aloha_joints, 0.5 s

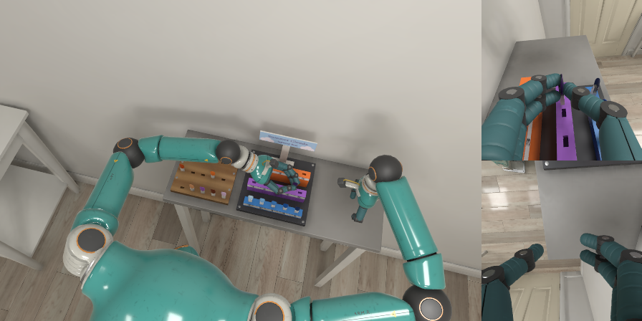R joints 110 95 -73 104 108 -97 30, 454 -371 179, 1 0 -100, 99 11 1, 44, tips 0 -31 145, 12 30 146, -12 31 147. L joints 90 36 -60 98 -94 37 -109, 486 -181 114, 8 -88 -47, -99 -3 -12, 0, tips 0 9 146, 12 -8 147, -12 -9 146. Torso joints 425. Base. Camera -31 -174 1198, 44 14 -89, 34 -94 2
[1.563, 0.622, -1.054, 1.711, -1.642, 0.646, -1.896, 0.00, 0.000, 0.009, 0.146, 0.012, -0.008, 0.147, -0.012, -0.009, 0.146, 1.923, 1.664, -1.274, 1.819, 1.881, -1.699, 0.516, 0.35, 0.000, -0.031, 0.145, 0.012, 0.030, 0.146, -0.012, 0.031, 0.147, 0.425, 0.000, 0.000, 0.000]

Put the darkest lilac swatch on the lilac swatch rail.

[1.581, 0.549, -1.074, 1.644, -1.679, 0.631, -1.880, 0.00, 0.000, 0.003, 0.143, 0.012, -0.002, 0.144, -0.012, -0.004, 0.144, 1.923, 1.665, -1.274, 1.818, 1.882, -1.698, 0.514, 0.35, 0.000, -0.031, 0.145, 0.012, 0.030, 0.146, -0.012, 0.031, 0.147, 0.425, 0.000, 0.000, 0.000]
